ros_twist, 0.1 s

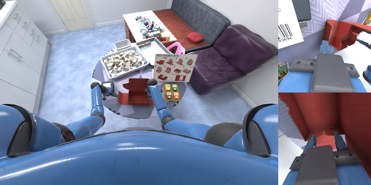R 494 -101 78, 1 0 -100, 100 -4 1, 62. L 497 224 67, -1 -62 -79, -2 -79 62, 0. Base. Head 0 62. Camera 91 1 897, 47 0 -88, 0 -100 0

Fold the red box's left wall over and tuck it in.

right_twist: {linear: {x: 0.000, y: 0.000, z: 0.000}, angular: {x: 0.00, y: 0.00, z: 0.00}}
right_gripper: {position: 0.062}
left_twist: {linear: {x: -0.001, y: -0.044, z: 0.003}, angular: {x: -0.08, y: -0.01, z: 0.00}}
left_gripper: {position: 0.000}
cmd_vel: {linear: {x: 0.000, y: 0.000}, angular: {z: 0.00}}
head: {pan: 0.00, tilt: 0.00}
